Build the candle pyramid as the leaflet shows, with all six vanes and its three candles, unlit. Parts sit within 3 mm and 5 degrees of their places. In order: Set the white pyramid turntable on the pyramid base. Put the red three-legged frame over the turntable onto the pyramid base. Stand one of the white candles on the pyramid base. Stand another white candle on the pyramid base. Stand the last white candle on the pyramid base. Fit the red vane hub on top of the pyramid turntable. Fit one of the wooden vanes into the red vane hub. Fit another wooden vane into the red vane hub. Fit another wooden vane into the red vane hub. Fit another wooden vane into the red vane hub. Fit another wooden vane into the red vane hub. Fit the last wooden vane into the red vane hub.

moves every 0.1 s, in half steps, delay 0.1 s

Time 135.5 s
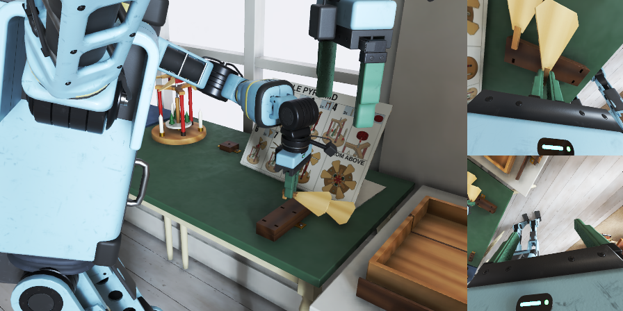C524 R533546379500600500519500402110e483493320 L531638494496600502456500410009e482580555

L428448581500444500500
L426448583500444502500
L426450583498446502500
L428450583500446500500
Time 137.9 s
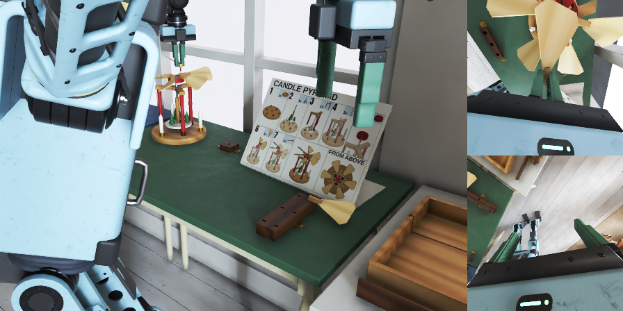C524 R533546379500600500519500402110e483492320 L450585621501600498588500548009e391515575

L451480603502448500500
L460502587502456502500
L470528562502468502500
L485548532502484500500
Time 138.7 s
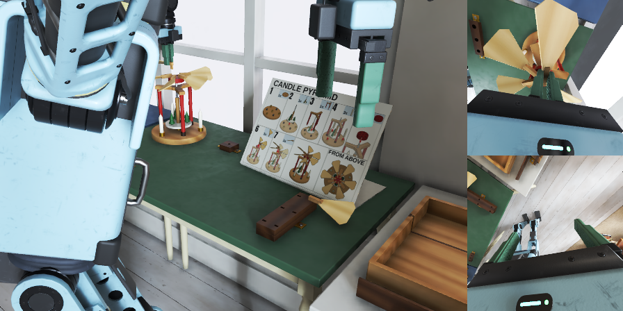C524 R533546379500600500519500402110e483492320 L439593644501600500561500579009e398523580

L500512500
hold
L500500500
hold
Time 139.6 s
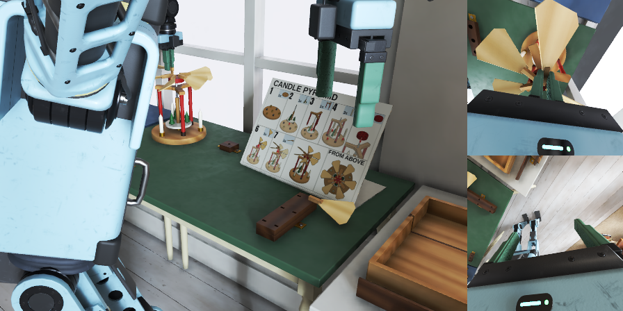C524 R533546379500600500519500402110e483492320 L439597644500600499562500579009e399523581

L500508500
L500508500
L500510500
L500510500
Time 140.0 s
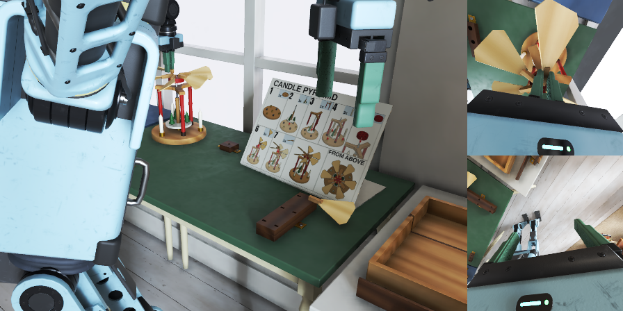C524 R533546379500600500519500402110e483492320 L439599644500600499562501578009e399524581

L500510500
L500510500
L500508500
L500508500
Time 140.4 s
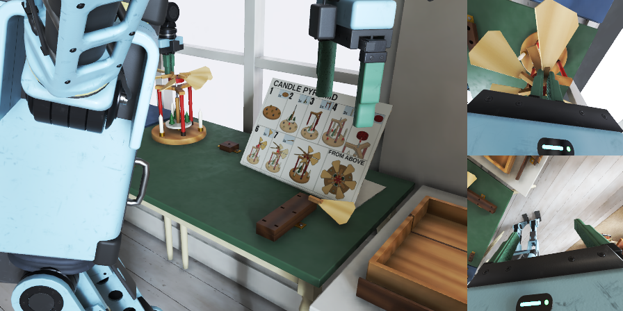C524 R533546379500600500519500402110e483492320 L439601644500600499562501578009e400525581

L500508500
L500506500
L500500500
hold
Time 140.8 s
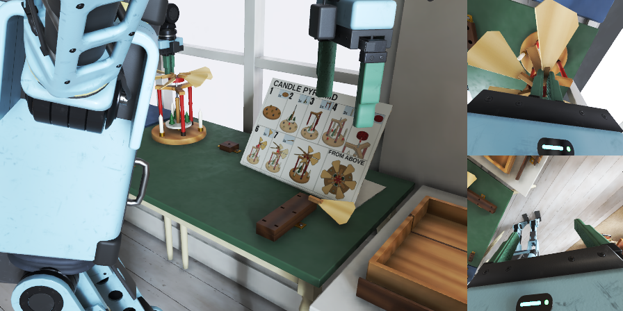C524 R533546379500600500519500402110e483492320 L439601644500600499562501578009e400525582

hold
hold
hold
hold
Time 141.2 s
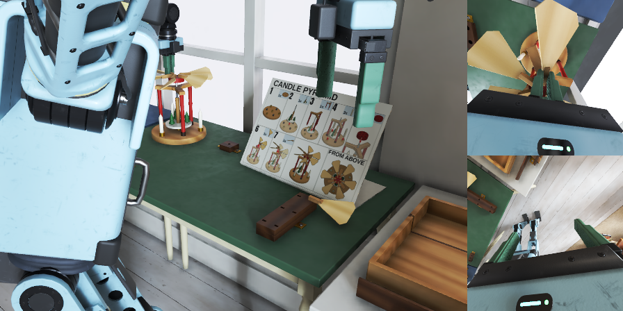C524 R533546379500600500519500402110e483492320 L439601644500600499562501578009e400525582

L500500500500500500511
hold
hold
hold
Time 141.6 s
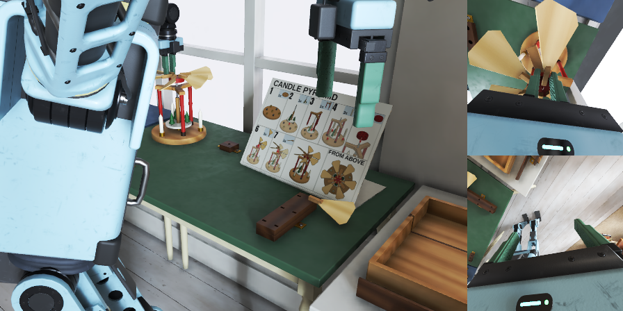C524 R533546379500600500519500402110e483492320 L439601644500600499562501578020e400525582

hold
hold
hold
L500480500
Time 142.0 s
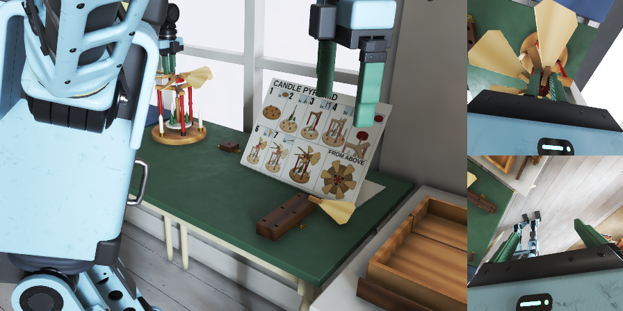C524 R533546379500600500519500402110e483492320 L439601644500600499562501578020e400525582

L502462498500500500508
L513460484500508500500
L528470466500520500500
L545482445500534500500
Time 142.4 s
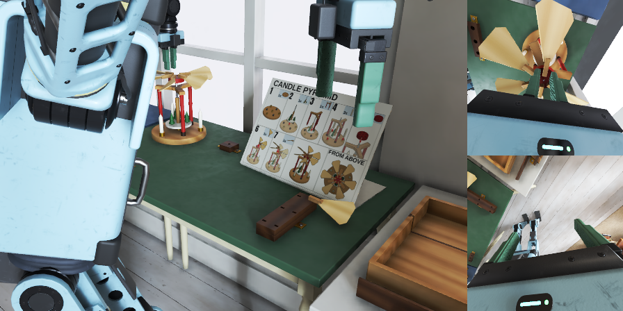C524 R533546379500600500519500402110e483492320 L442593640500600500568500574020e398521580

L563494427500544500500
L573496415498550500500
L578496407498554500500
L581496404498558500500
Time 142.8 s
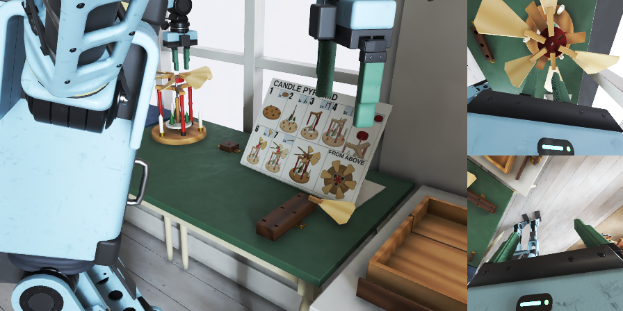C524 R533546379500600500519500402110e483492320 L457592622500600499590501544028e396519578

L581496404498558500500
L581496404498558500500
L581500404498556500500e525528518
L581504404496556499500e539542525
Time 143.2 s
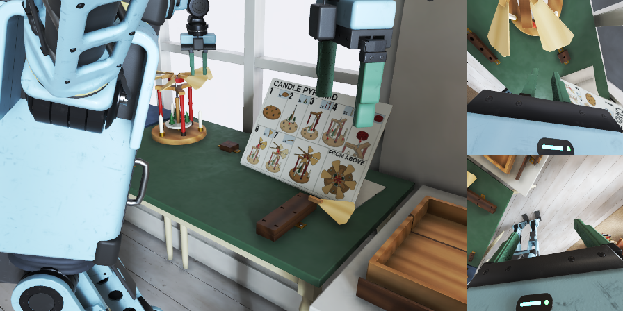C524 R533546379500600500519500402110e483492320 L473591600499600499600501502028e400522581

L581508404496558499500e550552528
L578514405498558500500
L578518405498558500500
L578526405498560502500
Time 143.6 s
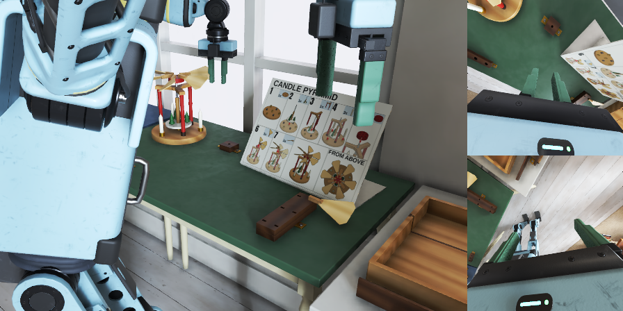C524 R533546379500600500519500402110e482492320 L490594579499600498591500458028e414535587

L578528407498558500500
L576534409498558500500
L576540407500560500500
L576544409500558500500
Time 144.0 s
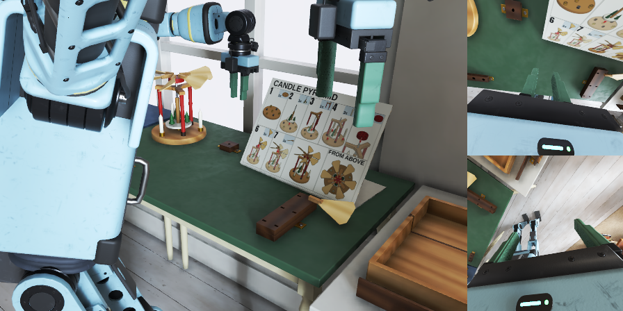C524 R533546379500600500519500402110e482492320 L506601558497600498563500423028e435554587

L575548411500558502500
L571552414500558502500
L571556414498556500500e594550459
L568560416500556500500
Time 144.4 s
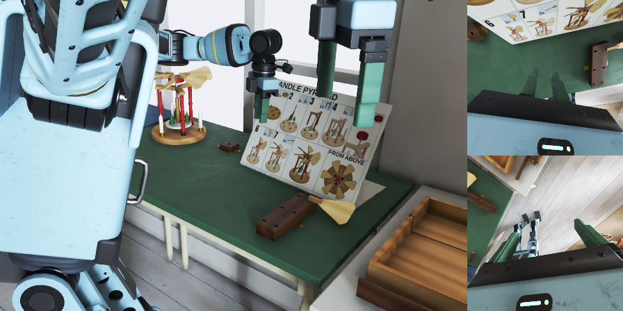C524 R533546379501600500519500402110e483492320 L521612539495600499524500403028e457568578

L568560418500556500500
L570558416500558500500
L568562416500558500500
L570562416500556500500
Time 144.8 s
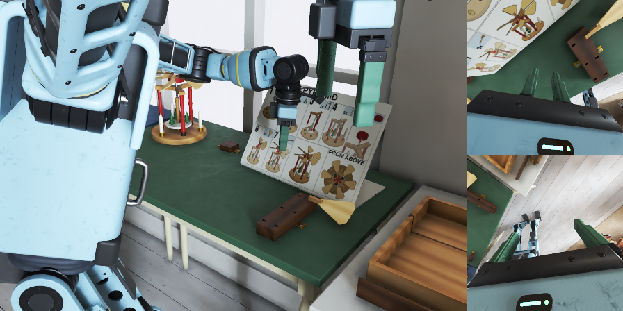C524 R533546379501600500519500402110e483492320 L536626520494600501481500402028e476576563

L568560418500556500500
L563556421500552500500
L558552432500546500500
L543550450500536500500
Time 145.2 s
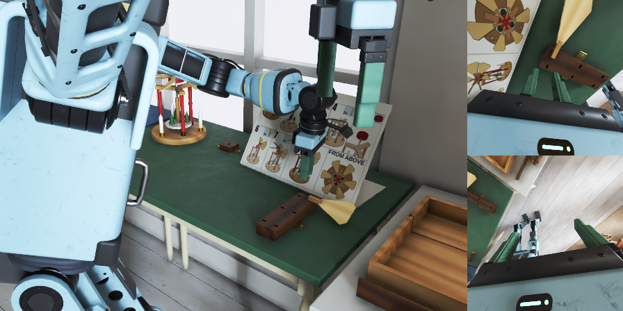C524 R533546379500600500519500402110e483492320 L549638502494600503444500417028e489580545

L527548470500522500500
L514542486498510498500
L505534497
L500522502
